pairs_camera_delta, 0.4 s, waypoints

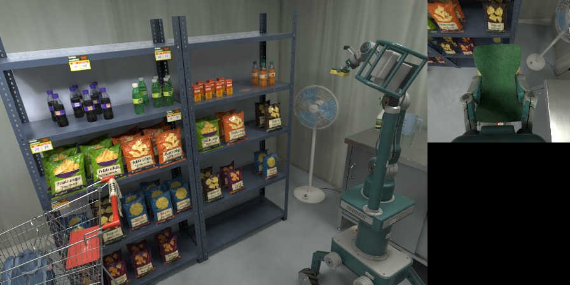R 774 -440 1701, -40 37 84, 81 -27 51, 42. Base. Camera 1782, -6 -92 -39

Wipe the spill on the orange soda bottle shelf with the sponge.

position x=-3 y=-2 z=-4 rotation rx=+0.1 ry=-0.2 rz=+0.1 grip=-2 | base forward=+0 left=+0 turn_left=+0.0
